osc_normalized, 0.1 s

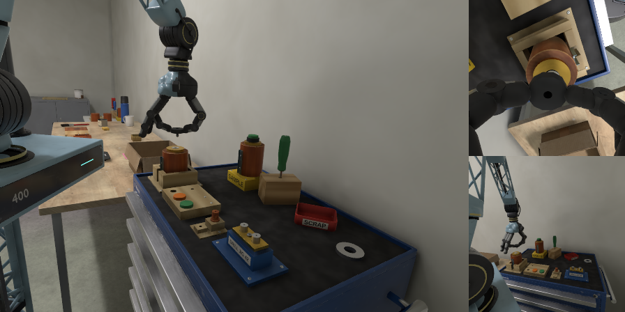R 349 344 174, 0 0 -100, -99 -13 0, 34, tips 0 -29 158, 30 97 176, 0 28 159, -30 95 176. Camera 556 -480 339, -3 96 -27, 100 5 7

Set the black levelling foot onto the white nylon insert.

[-0.016, 0.023, -0.032, -0.002, -0.002, 0.228, 0.75, 0.000, 0.000, 0.000, 0.000, 0.000, 0.000, 0.000, 0.000, 0.000, 0.000, 0.000, 0.000]
